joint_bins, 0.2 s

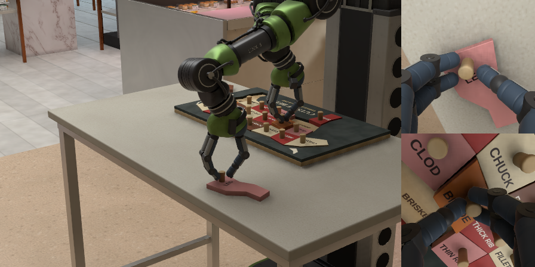R joints -47 -5 97 35 -103 77, 264 53 904, 4 -5 -100, 91 -42 6, 2, tips 0 -9 145, 12 9 146, -12 11 146. L joints -1 36 37 -11 -106 -18, 601 226 887, 8 -3 -100, -94 33 -9, 17, tips 0 17 146, 12 -17 146, -12 -17 147. Torso joints 794. Base. Camera 1424 1324 1475, -54 -77 -34, -82 58 -2

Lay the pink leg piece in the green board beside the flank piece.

128 128 126 127 130 126 0 128 128 128 128 128 128 128 128 128 128 128 127 128 129 128 16 128 125 128 128 130 128 128 130 128 128 128 128 128
